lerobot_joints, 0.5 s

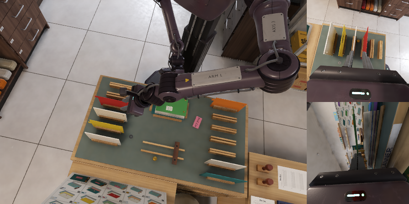R joints -16 3 -55 72 15 32 -94, 311 171 59, 75 67 0, 0 0 -100, 0. L joints 91 38 -114 93 -32 5 90, 563 50 193, 24 -52 -82, -85 -52 8, 26. Torso joints 906. Base. Camera 770 323 988, -34 -22 -91, -65 76 6
{"right_j1.pos": -16.3, "right_j2.pos": 3.2, "right_j3.pos": -55.5, "right_j4.pos": 72.0, "right_j5.pos": 14.9, "right_j6.pos": 32.0, "right_j7.pos": -94.0, "right_grip.pos": 0, "left_j1.pos": 91.1, "left_j2.pos": 37.6, "left_j3.pos": -114.4, "left_j4.pos": 92.8, "left_j5.pos": -31.8, "left_j6.pos": 5.3, "left_j7.pos": 89.6, "left_grip.pos": 23, "t1.pos": 905.6, "forward.pos": 0.0, "left.pos": 0.0, "turn_left.pos": 0.0}

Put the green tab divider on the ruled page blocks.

{"right_j1.pos": -16.3, "right_j2.pos": 3.2, "right_j3.pos": -55.5, "right_j4.pos": 72.2, "right_j5.pos": 15.0, "right_j6.pos": 31.7, "right_j7.pos": -94.1, "right_grip.pos": 0, "left_j1.pos": 89.4, "left_j2.pos": 24.8, "left_j3.pos": -119.2, "left_j4.pos": 85.3, "left_j5.pos": -30.2, "left_j6.pos": -7.3, "left_j7.pos": 86.2, "left_grip.pos": 23, "t1.pos": 905.0, "forward.pos": 0.0, "left.pos": -0.1, "turn_left.pos": 0.0}
